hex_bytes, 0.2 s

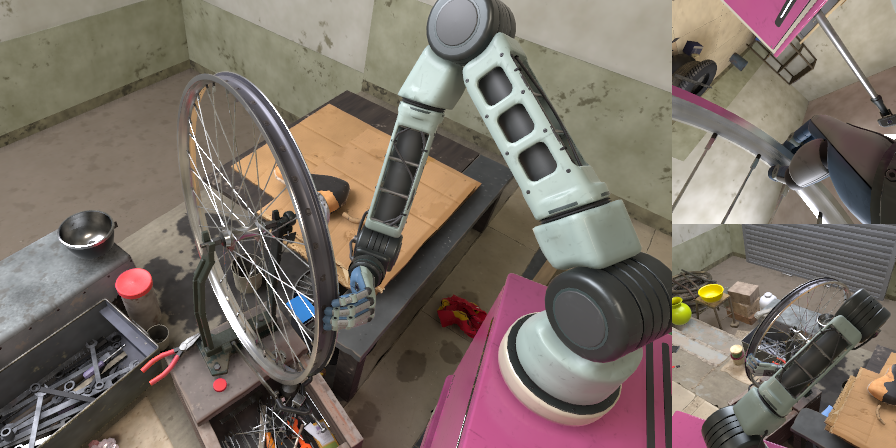R 46 652 420, -84 -8 -54, 54 -24 -80, 4, tips 13 28 105, 18 45 105, 3 44 105, -11 43 102, -24 47 92. Camera 1340, 6 71 70, 100 -9 0

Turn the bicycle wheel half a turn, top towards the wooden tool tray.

9B57ED8038077E467FFFF80080080080B81080780080080080080080080D7FE800
